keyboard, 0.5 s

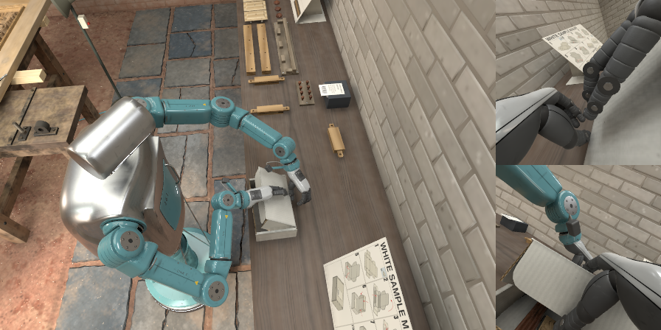R 19 1097 576, 34 89 31, 92 -38 9, 96, tips 15 -8 123, 21 104 125, 4 104 125. L 124 1144 579, -11 96 -25, -74 9 66, 18, tips 16 -29 125, 21 -63 125, 4 -62 125. Base. Camera 2058, -5 83 55, 100 6 0

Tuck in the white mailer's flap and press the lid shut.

R> a33 r30 s4 q1 j3 x4 thumb 0 -3 -1 index 0 -7 1 middle 0 -6 1 L> thumb 0 -1 0
